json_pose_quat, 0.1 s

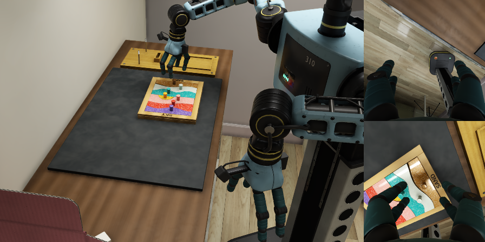R 282 -545 100, 4 -5 -100, -85 -52 -1, 66, tips 19 -41 131, 19 41 131, -19 40 131, -19 -40 131. L 416 317 265, 0 0 -100, 0 -100 0, 112, tips 19 66 131, 19 -66 131, -19 -66 131, -19 66 131. Base. Camera 748 773 858, -29 -76 -58, -94 34 2
{"right": {"position": [0.282, -0.545, 0.100], "rotation": [0.010, 0.872, -0.488, 0.031], "gripper": 0.066, "thumb": [0.019, -0.041, 0.131], "index": [0.019, 0.041, 0.131], "middle": [-0.019, 0.040, 0.131], "ring": [-0.019, -0.040, 0.131]}, "left": {"position": [0.416, 0.317, 0.265], "rotation": [0.000, -1.000, 0.000, 0.001], "gripper": 0.112, "thumb": [0.019, 0.066, 0.131], "index": [0.019, -0.066, 0.131], "middle": [-0.019, -0.066, 0.131], "ring": [-0.019, 0.066, 0.131]}, "base": [0.000, 0.000, 0.000]}

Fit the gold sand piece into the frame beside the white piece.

{"right": {"position": [0.246, -0.493, 0.147], "rotation": [0.005, 0.873, -0.488, 0.012], "gripper": 0.064, "thumb": [0.019, -0.040, 0.131], "index": [0.019, 0.040, 0.131], "ring": [-0.019, -0.039, 0.131]}, "left": {"position": [0.416, 0.318, 0.264]}}
